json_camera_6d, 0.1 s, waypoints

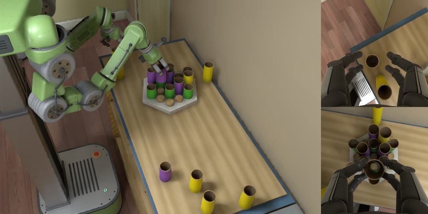R 1 -175 1486, 39 46 80, 51 62 -60, 28, tips 19 -22 146, 18 23 146, -18 22 146, -18 -23 146. L -226 -326 1667, 10 26 96, 98 14 -14, 56, tips 19 36 146, 18 -36 146, -18 -36 146, -18 36 146. Base. Camera 1165, 0 -68 -74
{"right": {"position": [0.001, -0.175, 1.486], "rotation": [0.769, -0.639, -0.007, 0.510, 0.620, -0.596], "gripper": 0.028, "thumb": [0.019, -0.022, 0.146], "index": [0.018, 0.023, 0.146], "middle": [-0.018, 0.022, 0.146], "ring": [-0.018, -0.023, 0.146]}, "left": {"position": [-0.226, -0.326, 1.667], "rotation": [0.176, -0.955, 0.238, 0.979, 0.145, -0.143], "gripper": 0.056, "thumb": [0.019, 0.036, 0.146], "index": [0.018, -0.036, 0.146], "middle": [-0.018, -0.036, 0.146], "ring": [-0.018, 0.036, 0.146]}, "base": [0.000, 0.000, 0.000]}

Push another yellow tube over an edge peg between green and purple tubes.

{"right": {"position": [-0.001, -0.167, 1.497], "rotation": [0.766, -0.642, -0.006, 0.515, 0.620, -0.591], "gripper": 0.014, "thumb": [0.019, -0.012, 0.143], "index": [0.018, 0.009, 0.142], "middle": [-0.018, 0.009, 0.141], "ring": [-0.018, -0.009, 0.142]}, "left": {"position": [-0.230, -0.316, 1.680], "rotation": [0.168, -0.957, 0.235, 0.981, 0.140, -0.131], "gripper": 0.057, "thumb": [0.019, 0.036, 0.147], "index": [0.018, -0.037, 0.146], "middle": [-0.018, -0.036, 0.147], "ring": [-0.018, 0.036, 0.146]}, "base": [0.000, 0.000, 0.000]}
